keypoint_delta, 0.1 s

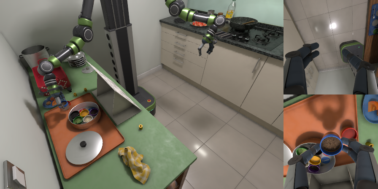R -554 658 671, -1 100 0, -42 -1 91, 50, tips 0 -34 145, 12 34 147, -12 34 146. L 473 600 1124, 0 100 0, -95 0 -32, 60, tips 0 39 145, 12 -38 147, -12 -38 147. Base. Camera 1627, -4 67 74, 100 6 0

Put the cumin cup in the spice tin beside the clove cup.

R534500505505500520498501481t500515497i500487498m500487498 L500500500496500499504500502t500500500i500500500m500500500 B500500500
